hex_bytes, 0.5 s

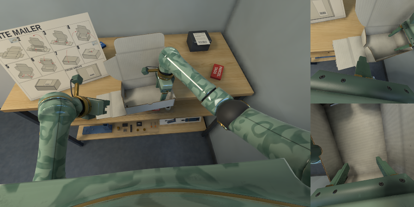R 24 554 393, -14 99 -5, -21 2 98, 80. L -199 474 286, 26 78 57, 96 -13 -25, 0. Base. Camera 1406, 0 86 51, 100 0 0

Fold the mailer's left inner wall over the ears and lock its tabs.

7FA7FB8457FF7FF7E345D7A07A08268378587A9FFC800800800
